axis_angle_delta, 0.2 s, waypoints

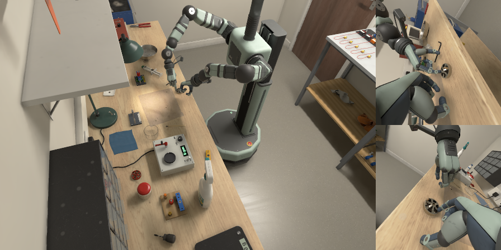R 508 -21 22, -20 7 -98, 28 96 1, 41, tips 13 3 104, 13 76 105, 5 36 62, -8 34 55. L 486 95 44, 33 20 -92, -50 86 0, 7, tips 15 -26 91, 15 -53 91, 5 -37 62, -9 -34 55. Base. Camera 832 1123 1115, -21 -58 -79, -95 32 2

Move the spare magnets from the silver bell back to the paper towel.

right position: 0.0 0.0 -0.3; rotation: -0.91 0.41 -0.01 0.7; gripper: 4.0; thumb: 0.0 -0.1 0.0; index: 0.0 -0.2 0.0; middle: 0.0 0.0 0.0; ring: 0.0 0.0 -0.1
left position: -1.5 -1.4 0.0; rotation: 0.16 -0.41 -0.90 16.2; thumb: 0.0 0.0 0.0; index: 0.0 0.0 0.0; middle: 0.0 0.0 0.0; ring: 0.0 0.0 0.0
